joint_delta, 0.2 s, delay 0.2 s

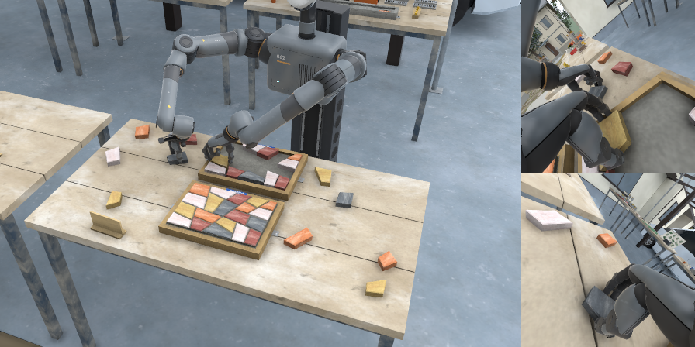R joints 85 58 -103 75 -88 98 -23, 534 -308 -3, 1 1 -100, -59 -80 -1, 42, tips 16 16 124, 26 74 125, 6 75 125, -13 42 57. L joints 106 31 -120 89 -28 17 132, 487 -132 18, 0 1 -100, -19 98 1, 63, tips 17 -7 124, 27 -87 125, 6 -87 125, -14 -43 56. Torso joints 608. Base. Camera 1748 786 1190, -67 -39 -63, -50 86 0

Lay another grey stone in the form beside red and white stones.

R500500500500500499500485t501516497i499493499m500492498r500499500 L523514503512506514506509t500506500i500494500m500495500r500501502
